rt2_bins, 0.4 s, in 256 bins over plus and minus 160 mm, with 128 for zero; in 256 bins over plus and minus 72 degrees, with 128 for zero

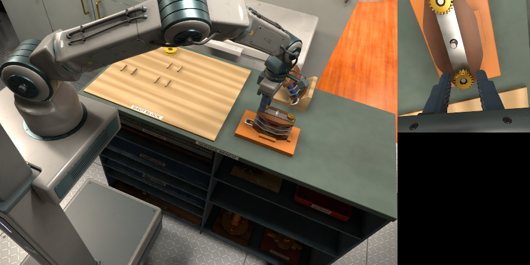R 430 -520 931, 0 0 -100, -98 20 0, 33. Base. Camera -315 -535 1585, 62 20 -76, 38 -92 7

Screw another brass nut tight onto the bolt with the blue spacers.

0 128 128 128 128 128 148 254 128 128 128
